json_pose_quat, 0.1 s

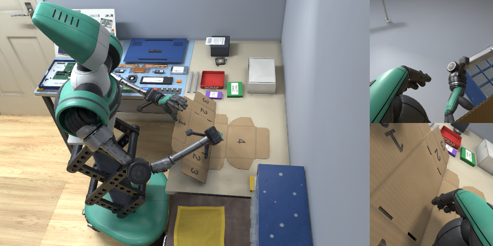R 490 -88 861, -15 -1 -99, 16 99 -3, 96, tips 15 -12 123, 21 106 124, 4 107 125, -12 106 122, -28 104 102. L 368 21 971, 67 -64 -38, -28 26 -92, 96, tips 15 12 123, 21 -106 124, 4 -106 126, -13 -107 122, -28 -104 102. Base. Camera 505 -1159 2170, -7 68 -73, 100 1 -9
{"right": {"position": [0.490, -0.088, 0.861], "rotation": [0.075, -0.083, -0.994, 0.010], "gripper": 0.096, "thumb": [0.015, -0.012, 0.123], "index": [0.021, 0.106, 0.124], "middle": [0.004, 0.107, 0.125], "ring": [-0.012, 0.106, 0.122], "little": [-0.028, 0.104, 0.102]}, "left": {"position": [0.368, 0.021, 0.971], "rotation": [0.215, -0.329, 0.763, -0.513], "gripper": 0.096, "thumb": [0.015, 0.012, 0.123], "index": [0.021, -0.106, 0.124], "middle": [0.004, -0.106, 0.126], "ring": [-0.013, -0.107, 0.122], "little": [-0.028, -0.104, 0.102]}, "base": [0.000, 0.000, 0.000]}

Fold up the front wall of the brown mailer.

{"right": {"position": [0.467, -0.058, 0.863], "rotation": [0.027, -0.084, -0.996, 0.007]}, "left": {"position": [0.351, 0.033, 0.950], "rotation": [0.215, -0.329, 0.764, -0.512], "middle": [0.004, -0.105, 0.126]}}
